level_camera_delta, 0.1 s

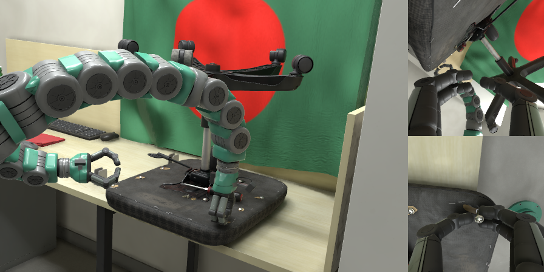R 89 520 1116, 0 100 0, -41 0 -91, 7, tips 0 -12 129, 12 12 131, -12 11 131. L -223 439 1271, 98 -1 22, -16 -70 70, 11, tips 0 15 130, 12 -13 131, -12 -14 131. Camera 591, 2 25 97, 100 -7 0

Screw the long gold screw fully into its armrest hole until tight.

R500500499500493500499i500499500m500500500 L500500500500500500499t500500500i500500500m500500500
